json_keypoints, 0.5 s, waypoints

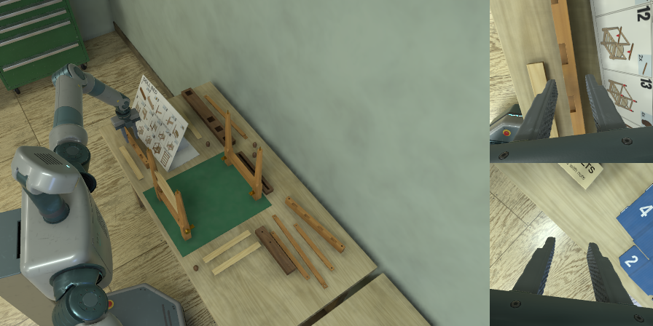R 599 -660 971, 0 0 -100, 81 -59 0, 46. L 226 799 828, 0 0 -100, 95 30 0, 41. Base. Camera 355 -666 2448, 19 57 -80, 96 -29 2
{"right": {"points": [598.5, -659.4, 1091.2, 572.4, -640.4, 971.1, 625.4, -679.0, 971.3]}, "left": {"points": [225.3, 799.1, 948.3, 254.6, 807.8, 828.4, 196.6, 789.7, 828.2]}, "base": [0.0, 0.0, 0.000]}

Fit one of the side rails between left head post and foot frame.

{"right": {"points": [598.8, -659.3, 1091.1, 572.7, -640.2, 971.0, 625.7, -678.8, 971.3]}, "left": {"points": [225.3, 799.6, 905.4, 254.1, 809.0, 785.4, 196.1, 790.7, 785.4]}, "base": [0.0, -0.1, 0.000]}
